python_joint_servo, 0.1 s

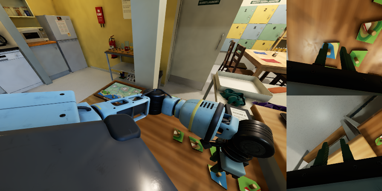R joints 126 76 -76 123 -76 107 -131, 385 -366 241, 0 0 -100, 0 100 0, 30. L joints 100 15 -78 95 74 -99 16, 475 21 64, -1 2 -100, 87 49 0, 31. Torso joints 397. Base. Head 56 38. Camera 167 71 514, 45 65 -61, 83 -56 0
right.servo_j([2.198, 1.325, -1.326, 2.146, -1.326, 1.871, -2.278])
right.gripper.move(0.030)
left.servo_j([1.749, 0.260, -1.365, 1.660, 1.296, -1.735, 0.287])
left.gripper.move(0.031)
torso.move(0.397)
base.move(0.000, 0.000, 0.000)
head.move(0.971, 0.661)

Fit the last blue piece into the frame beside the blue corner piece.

right.servo_j([2.199, 1.324, -1.325, 2.147, -1.325, 1.871, -2.277])
left.servo_j([1.751, 0.175, -1.376, 1.564, 1.268, -1.714, 0.287])
head.move(0.969, 0.661)
